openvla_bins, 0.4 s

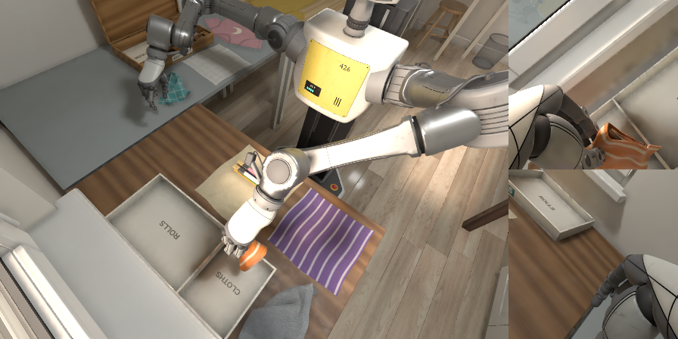R -346 -252 928, -6 56 83, -42 74 -53, 31, tips 13 18 134, 16 84 135, 7 47 80, -11 43 71. L -36 166 615, -6 55 83, 67 -60 45, 1, tips 18 -46 132, 24 -63 135, 6 -63 135, -11 -60 132. Base. Camera 774, 6 -56 -83

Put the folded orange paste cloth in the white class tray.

128 128 128 128 128 128 75 128 128 128 128 128 128 128 128 128 128 128 128 130 143 140 127 124 121 0 128 128 128 128 128 128 128 128 128 128 128 128 128 128 128
